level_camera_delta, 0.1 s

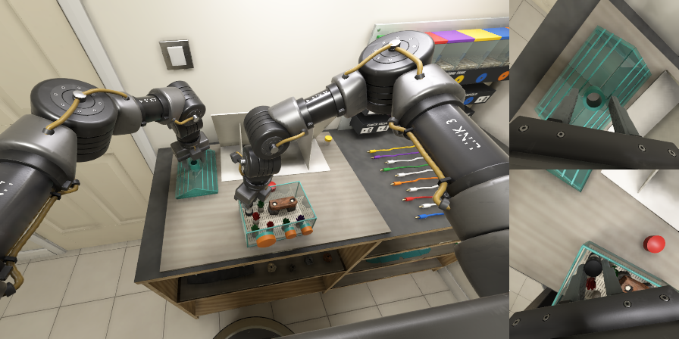R -14 551 354, -14 99 10, 59 0 81, 26. L -218 564 529, -13 98 17, 81 0 59, 52. Base. Head -9 49. Camera 1463, 0 75 66, 100 0 0

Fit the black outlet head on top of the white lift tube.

R500500499500500500515 L500500500500500500460 B500500500
